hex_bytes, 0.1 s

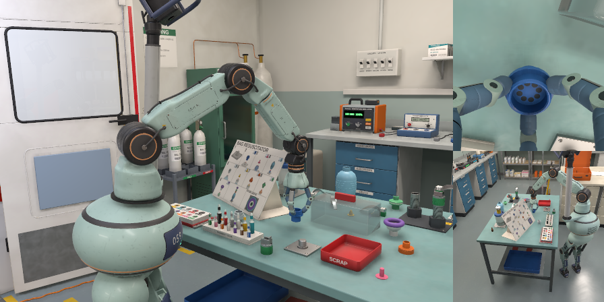R 248 493 1437, 0 100 0, 52 0 -85, 38, tips 0 -26 146, 24 15 146, -23 13 146. Base. Camera 1342, -1 18 98, 100 3 0

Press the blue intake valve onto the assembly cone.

77F8B47658177F784CD6C800800800800800800800800800800800800
